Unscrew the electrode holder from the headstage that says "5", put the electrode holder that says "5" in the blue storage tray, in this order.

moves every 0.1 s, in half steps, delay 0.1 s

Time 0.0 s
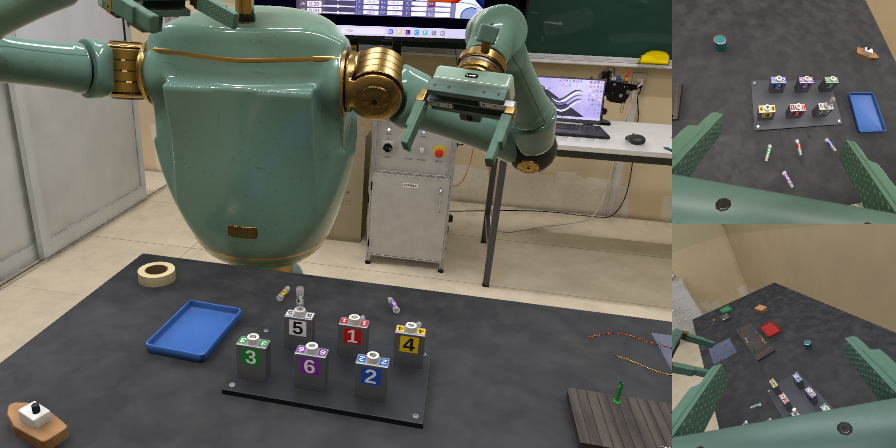C522 R459507432574529439436501423110e352522470 L539548440462570440413496550110e594562511

hold
R501494503 L499494502
R500482504e507496499 L501482503e500486500
R500466504e511488501 L501468503e501472503
R500454504497500501500e511476505 L500456504e503458504
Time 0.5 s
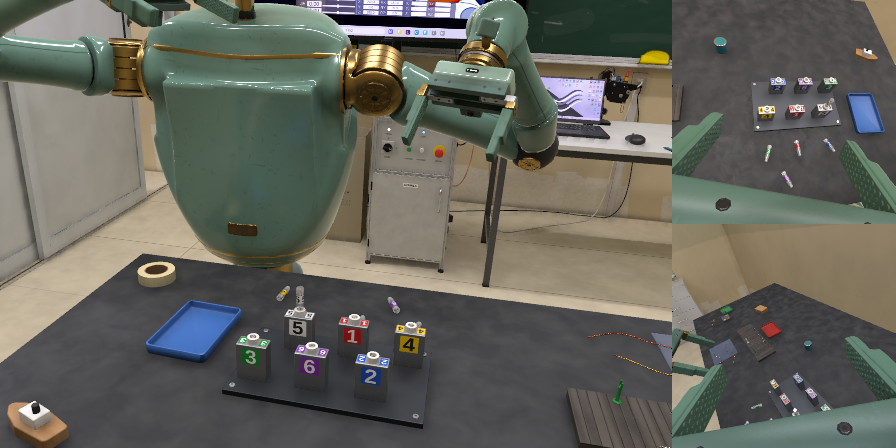C522 R459504433574529439436501423110e353521470 L539545440462570440413496550110e594560510

R500448504e510468507 L500446504498500499500e504448500
R501446503e509462509 L499444502e506444501
R500450500e507464508 L500450500e504448502
R500452500e506466510 L500454500e503452504
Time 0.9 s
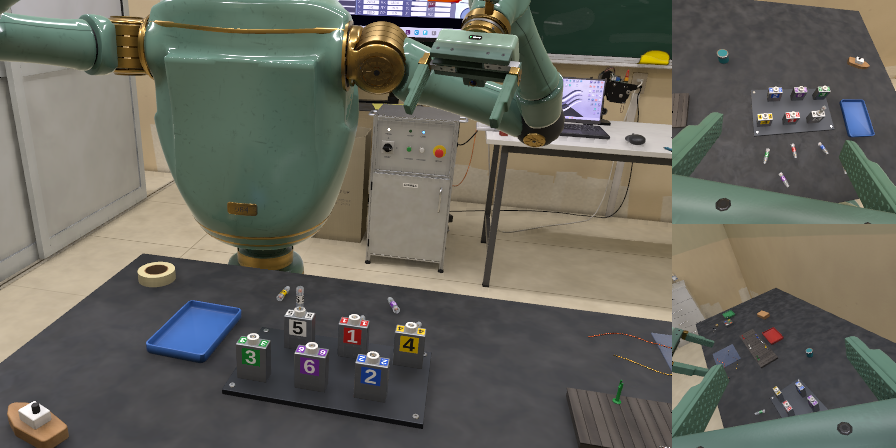C522 R459493433574529439436501423110e355514472 L539534440462570439413497550110e595549511

R500456500e506466510 L500456500e503454504
R498458499e504466511 L500456500e502454505
R498458499e505466509 L500456500e503454504
R500460500501500498500e505468507 L500458500e503456504
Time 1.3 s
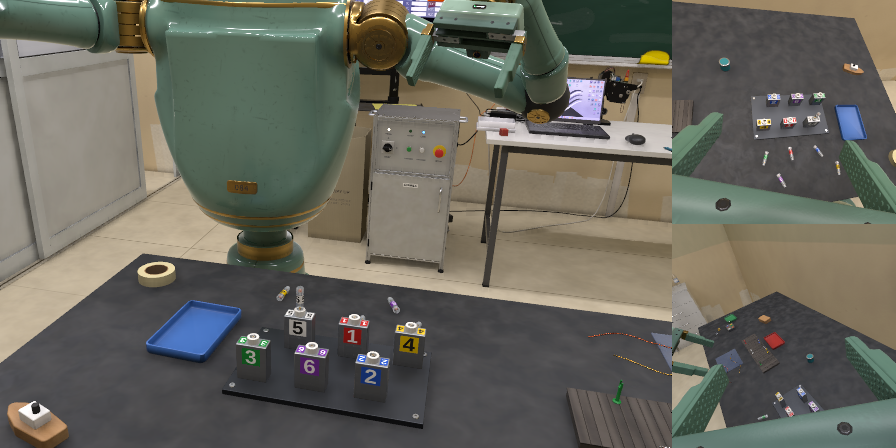C522 R459483433574529439436500423110e357507474 L539524440462570439413497550110e595538511

R501468498e505474507 L500466500e501462503
R499476497e503480508 L498478499502500501500e497472505
Re502492505 L498490499
R498498499
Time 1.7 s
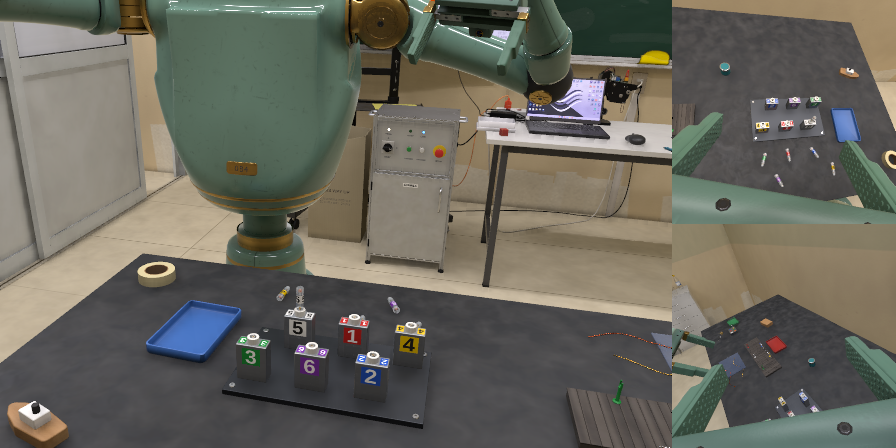C522 R459477433574528439436501423110e358501476 L539518440462570440413496550110e595530512

L500500500
hold
hold
L487518498498506499494
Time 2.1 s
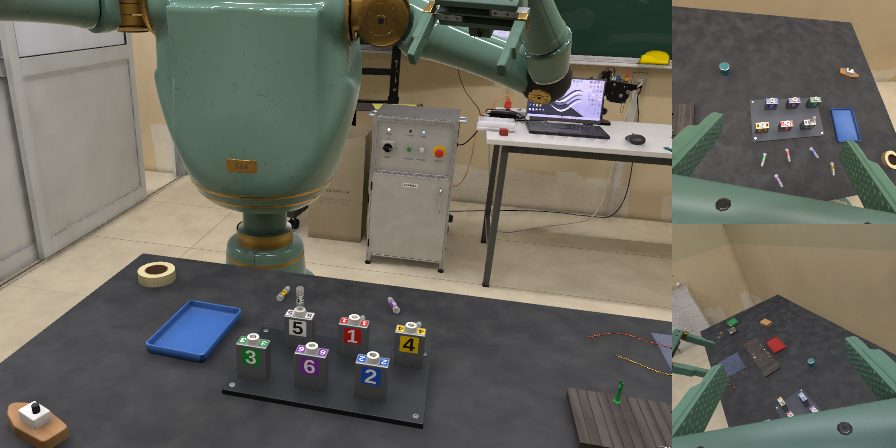C522 R459477432574528439436501423110e358501476 L539518440462570440413496550110e595529512

L472542493497514496483
L456566485498522495500
L443584481497528492487
L435592479495532488500
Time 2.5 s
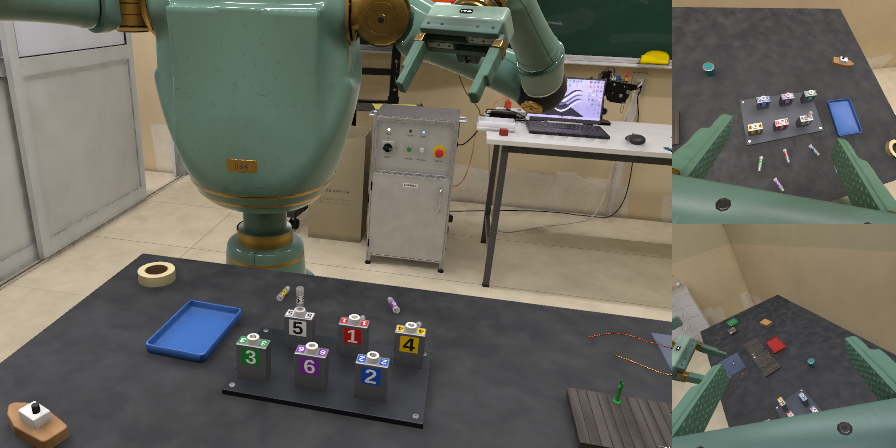C522 R459477432574528439436501423110e358501476 L530532437456571445422500563080e593535511

L429592476494532486488e481532471
L427590473496532480500e481518448
L425588472500530473488e473516424
L427582471505528467500e445538404
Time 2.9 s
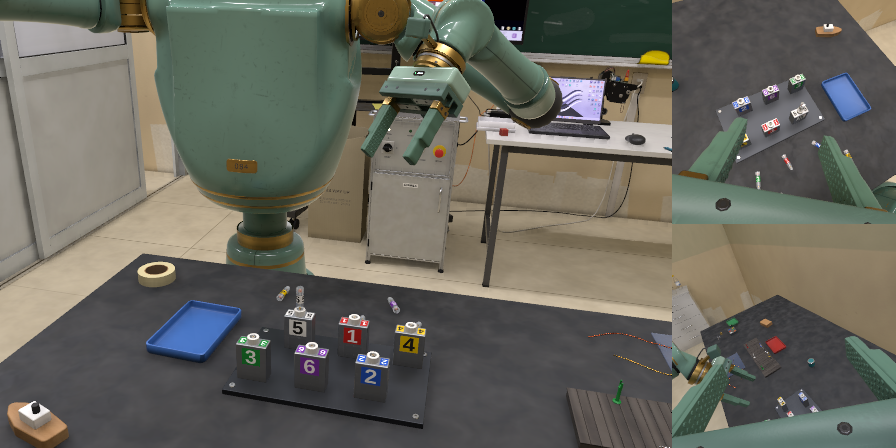C522 R459477432574528439436501423110e358501476 L516550431454576453438510578057e590539504

L428578469511530463488e422546392
L426574465520532459500e406528380
L424572465526532452491e389508372
L433564469529530450500e388492384
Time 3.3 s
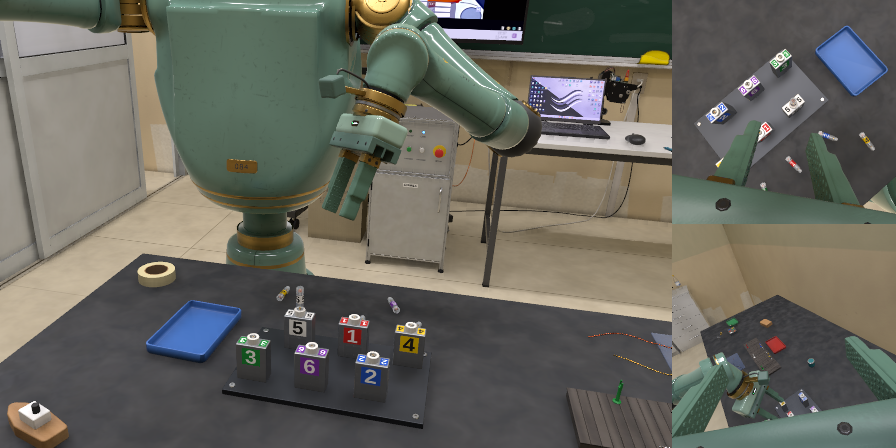C522 R459477432574528439436501423110e358501476 L499570423473593476465514593035e568547474

L448558474530528452497
L470546485527522464500
L488534496519514476500
L499520502511508487500
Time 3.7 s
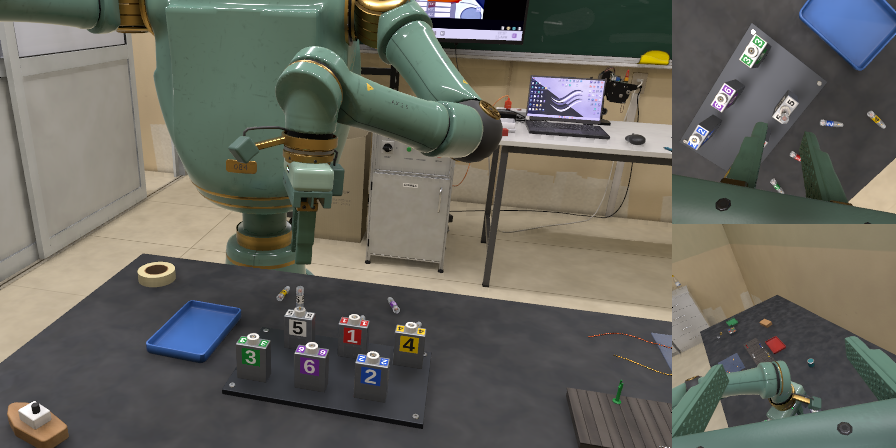C522 R459477432574528439436501423110e358501476 L491581420498600498484502599032e550543460

hold
hold
hold
hold
L500514500500498500496
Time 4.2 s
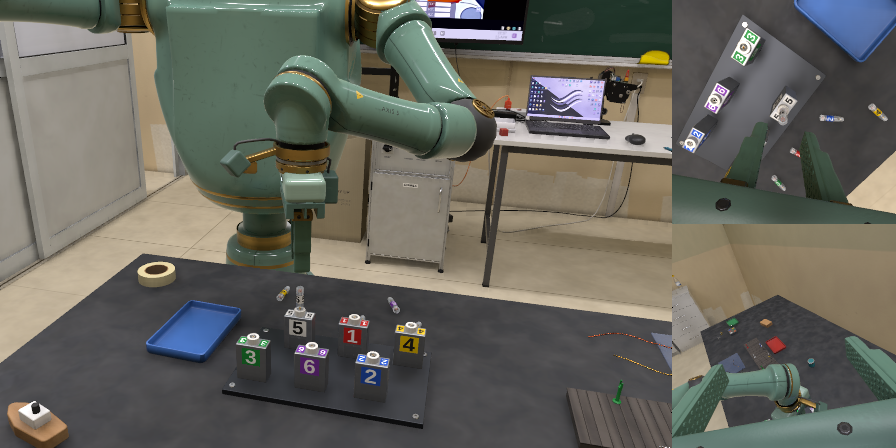C522 R459477432574528439436501423110e358501476 L491582420500600500485500599032e549543459

L501532498500500500492
L501540498
L500542500500500500497
L500536500
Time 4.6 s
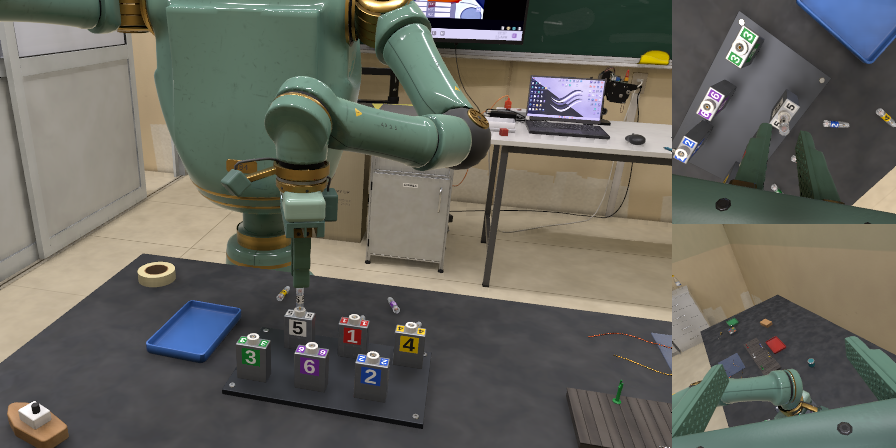C522 R459477432574528439436501423110e358501476 L491589419500600500485500599021e548547461

L500528500
L500520500
L499514502
hold
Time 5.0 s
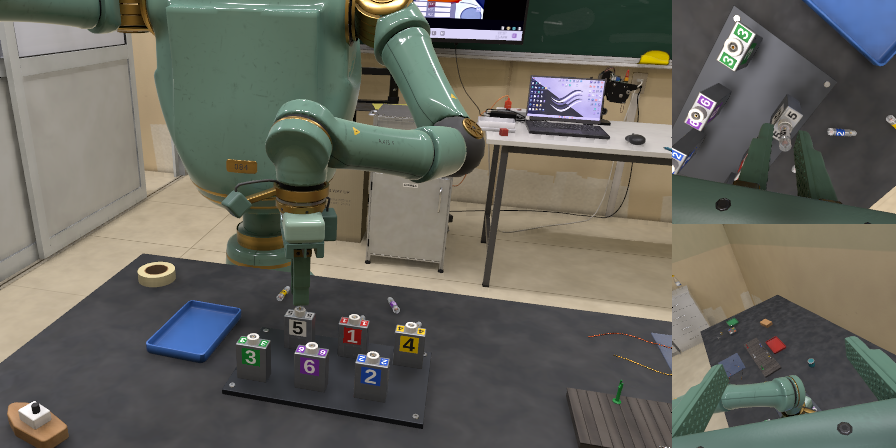C522 R459477432574528439436501423110e358501476 L491595419500600500485500599021e547551464

hold
hold
L500498500498500499479
hold
hold
